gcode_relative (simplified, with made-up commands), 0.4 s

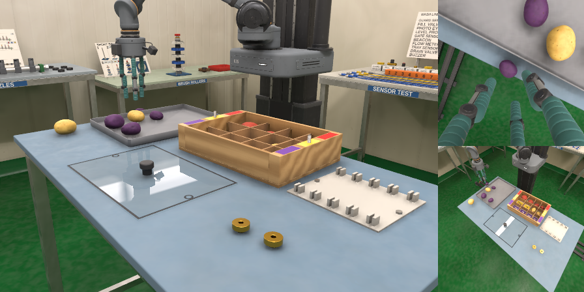R 459 -235 75, 0 0 -100, 35 94 0, 48. Base. Camera 1081 1015 336, -60 -74 -32, -78 63 0

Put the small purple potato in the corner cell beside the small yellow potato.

G91 G1 X-1.9 Y-0.5 Z-23.2
